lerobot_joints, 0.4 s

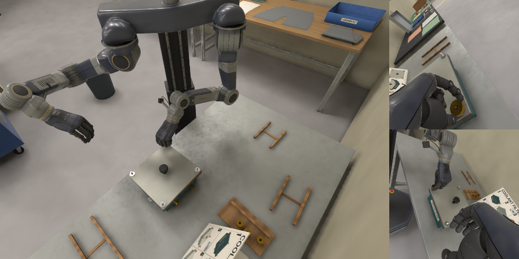R joints 107 70 -69 95 110 -109 -80, 266 -436 322, 0 -1 -100, 26 97 -1, 40, tips 15 19 124, 21 74 126, 4 74 125, -13 75 122, -28 76 109. L joints -19 2 -49 107 -8 -72 15, 239 -136 126, 0 0 -100, -60 80 0, 4, tips 0 -35 124, 30 -63 126, 7 -45 70, -10 -42 63, -22 -41 56. Torso joints 752. Base. Camera 855 -88 916, -64 10 -76, 22 97 -5
{"right_j1.pos": 106.5, "right_j2.pos": 70.4, "right_j3.pos": -69.0, "right_j4.pos": 94.9, "right_j5.pos": 109.9, "right_j6.pos": -109.2, "right_j7.pos": -79.8, "right_grip.pos": 41, "right_thumb_x.pos": 15.0, "right_thumb_y.pos": 19.2, "right_thumb_z.pos": 124.4, "right_index_x.pos": 21.3, "right_index_y.pos": 74.2, "right_index_z.pos": 125.6, "right_middle_x.pos": 4.3, "right_middle_y.pos": 73.6, "right_middle_z.pos": 125.4, "right_ring_x.pos": -13.0, "right_ring_y.pos": 74.7, "right_ring_z.pos": 122.0, "right_little_x.pos": -27.6, "right_little_y.pos": 76.1, "right_little_z.pos": 109.3, "left_j1.pos": -18.8, "left_j2.pos": 1.5, "left_j3.pos": -48.9, "left_j4.pos": 106.9, "left_j5.pos": -7.8, "left_j6.pos": -72.0, "left_j7.pos": 14.8, "left_grip.pos": 4, "left_thumb_x.pos": 0.1, "left_thumb_y.pos": -35.3, "left_thumb_z.pos": 123.9, "left_index_x.pos": 29.9, "left_index_y.pos": -62.9, "left_index_z.pos": 125.7, "left_middle_x.pos": 6.7, "left_middle_y.pos": -44.9, "left_middle_z.pos": 70.0, "left_ring_x.pos": -9.7, "left_ring_y.pos": -42.1, "left_ring_z.pos": 62.6, "left_little_x.pos": -21.7, "left_little_y.pos": -41.1, "left_little_z.pos": 55.9, "t1.pos": 751.9, "forward.pos": 0.0, "left.pos": 0.0, "turn_left.pos": 0.0}

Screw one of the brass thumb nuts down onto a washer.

{"right_j1.pos": 106.5, "right_j2.pos": 70.4, "right_j3.pos": -69.0, "right_j4.pos": 94.8, "right_j5.pos": 109.9, "right_j6.pos": -109.2, "right_j7.pos": -79.9, "right_grip.pos": 41, "right_thumb_x.pos": 15.2, "right_thumb_y.pos": 19.0, "right_thumb_z.pos": 124.4, "right_index_x.pos": 21.3, "right_index_y.pos": 73.7, "right_index_z.pos": 125.6, "right_middle_x.pos": 4.3, "right_middle_y.pos": 73.5, "right_middle_z.pos": 125.3, "right_ring_x.pos": -13.0, "right_ring_y.pos": 74.7, "right_ring_z.pos": 122.0, "right_little_x.pos": -28.0, "right_little_y.pos": 76.6, "right_little_z.pos": 109.3, "left_j1.pos": -18.8, "left_j2.pos": 1.5, "left_j3.pos": -48.9, "left_j4.pos": 106.9, "left_j5.pos": -7.8, "left_j6.pos": -72.0, "left_j7.pos": 14.7, "left_grip.pos": 19, "left_thumb_x.pos": 10.0, "left_thumb_y.pos": -24.1, "left_thumb_z.pos": 123.9, "left_index_x.pos": 19.8, "left_index_y.pos": -71.6, "left_index_z.pos": 124.9, "left_middle_x.pos": 6.7, "left_middle_y.pos": -45.0, "left_middle_z.pos": 69.2, "left_ring_x.pos": -9.7, "left_ring_y.pos": -42.1, "left_ring_z.pos": 62.7, "left_little_x.pos": -20.9, "left_little_y.pos": -41.2, "left_little_z.pos": 55.1, "t1.pos": 751.9, "forward.pos": -0.1, "left.pos": -0.1, "turn_left.pos": 0.0}
